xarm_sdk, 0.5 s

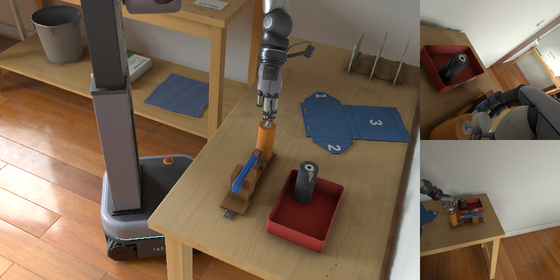R 302 -449 158, 0 0 -100, -34 -94 1, 22, tips 13 21 104, 20 55 105, 5 55 105, -9 36 47. Base. Camera 37 -1233 773, 12 74 -66, 99 -13 3
arm.set_servo_cartesian([302.0, -449.2, 157.7, 179.7, 0.1, -19.7])
arm.set_gripper_position(233)
arm.move_thumb(12.7, 20.6, 104.2)
arm.move_index(20.3, 55.3, 105.4)
arm.move_middle(5.4, 55.2, 105.2)
arm.move_ring(-8.5, 35.7, 46.6)
base.move(0.0, 0.0, 0.0)

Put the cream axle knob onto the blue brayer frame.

arm.set_servo_cartesian([300.9, -450.9, 146.3, 179.7, 0.1, -19.9])
arm.set_gripper_position(75)
arm.move_thumb(14.2, 34.2, 100.7)
arm.move_index(19.0, 47.4, 103.4)
arm.move_middle(5.2, 48.5, 102.9)
arm.move_ring(-8.5, 35.8, 46.5)
